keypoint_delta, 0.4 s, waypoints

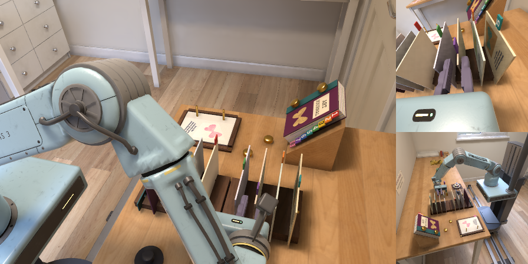R 80 504 358, 28 17 94, 96 0 -29, 18. Base. Camera 611, -4 66 75, 100 6 0

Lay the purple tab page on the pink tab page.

R500500501517499494483500505
